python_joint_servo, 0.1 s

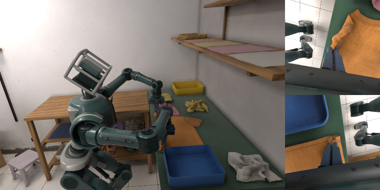R joints 95 33 -95 100 -81 89 -20, 434 -110 57, -11 0 -99, -99 6 11, 3. L joints 118 43 -116 101 113 -84 -42, 445 209 114, -9 0 -100, 99 -5 -9, 4. Torso joints 264. Base. Camera 266 -994 723, 7 93 -36, 99 -10 -7
right.servo_j([1.650, 0.568, -1.661, 1.740, -1.408, 1.554, -0.347])
right.gripper.move(0.003)
left.servo_j([2.062, 0.752, -2.033, 1.757, 1.972, -1.467, -0.741])
left.gripper.move(0.004)
torso.move(0.264)
base.move(0.000, 0.000, 0.000)

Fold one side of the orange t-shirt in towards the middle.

right.servo_j([1.643, 0.546, -1.654, 1.661, -1.385, 1.572, -0.403])
right.gripper.move(0.005)
left.servo_j([2.014, 0.684, -2.013, 1.606, 1.998, -1.506, -0.824])
left.gripper.move(0.006)
